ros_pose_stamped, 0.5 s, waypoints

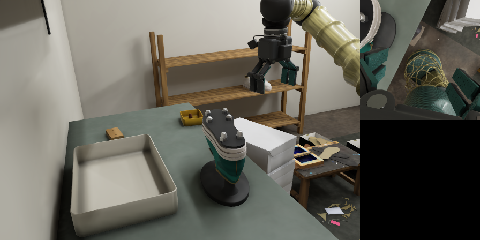R 396 -248 249, -1 -1 -100, -84 -55 1, 112. Base. Camera 581 648 517, 10 -92 -37, -99 -8 -7
pose: {position: {x: 0.3958, y: -0.2484, z: 0.2489}, orientation: {x: 0.880, y: -0.475, z: -0.001, w: 0.004}}
gripper: {position: 0.1120}
base: {forward: 0.0000, left: 0.0000, turn_left: 0.000}

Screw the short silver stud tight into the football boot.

finished: true
